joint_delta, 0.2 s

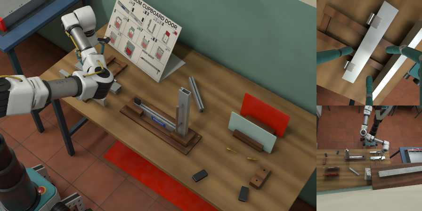R joints 62 18 -77 87 62 -92 -114, 592 -5 118, 0 0 -100, -100 0 0, 80, tips 0 -46 199, 40 23 199, -40 23 200. Torso joints 419. Base. Camera -289 -1085 1569, 48 38 -79, 62 -79 0

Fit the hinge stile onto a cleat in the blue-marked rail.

R495496496487497508494500t500500500i500500500m500500500 B500500500
